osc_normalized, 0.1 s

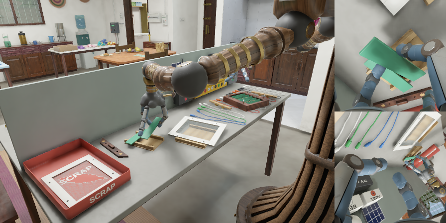R 553 -66 1021, 1 71 -71, 1 71 71, 21, tips 0 -21 179, 146 0 158, 0 20 178, -146 0 158. L 586 502 884, 1 -3 -100, -94 -34 0, 35, tips 0 28 179, 125 0 172, 0 -27 179, -130 0 170. Base. Camera -245 1143 1397, 69 -61 -39, -67 -74 -3

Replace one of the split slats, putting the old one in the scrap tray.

[0.000, 0.000, 0.000, 0.000, 0.000, 0.000, 0.77, 0.000, 0.000, 0.000, 0.000, 0.000, 0.000, 0.000, 0.000, 0.000, 0.000, 0.000, 0.000, -0.002, 0.005, 0.000, 0.000, 0.000, 0.000, 0.79, 0.000, 0.000, 0.000, 0.000, 0.000, 0.000, 0.000, 0.000, 0.000, 0.000, 0.000, 0.000, 0.000, 0.000, 0.000]
